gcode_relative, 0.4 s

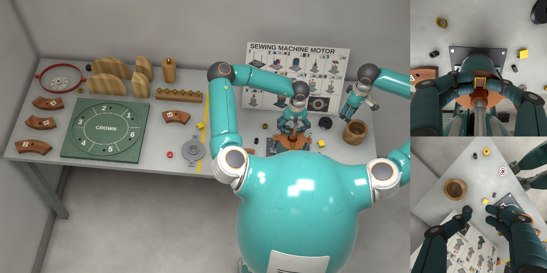R 390 -193 250, 0 0 -100, -79 62 0, 24, tips 0 -22 146, 12 20 147, -12 20 147. L 371 4 126, -10 -3 -99, 0 -100 3, 18, tips 0 20 129, 12 -15 131, -12 -15 131. Base. Camera -637 225 1668, 52 7 -85, 11 -99 -1

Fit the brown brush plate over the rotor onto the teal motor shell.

T1 G91 G1 X-23.6 Y28.9 Z-77.5 A0.0 B0.1 C-2.8 S24.8
T2 G91 G1 X0.9 Y3.0 Z28.1 A0.0 B0.0 C0.0 S30.0
T2 M100 (thumb) 0.0 2.2 -0.1
T2 M100 (index) 0.0 -6.8 -0.3
T2 M100 (middle) 0.0 -5.8 -0.1
